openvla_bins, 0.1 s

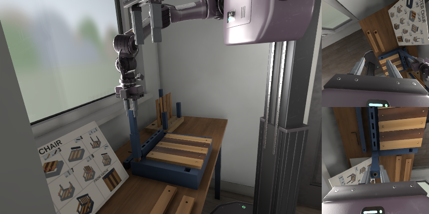R -123 29 809, 7 96 28, 91 6 -41, 24. L -31 -158 432, 7 95 29, -59 -20 79, 63. Base. Camera 546, -7 -96 -29

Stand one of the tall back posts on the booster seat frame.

128 130 128 128 128 128 0 128 128 128 128 128 128 147 128 128 128
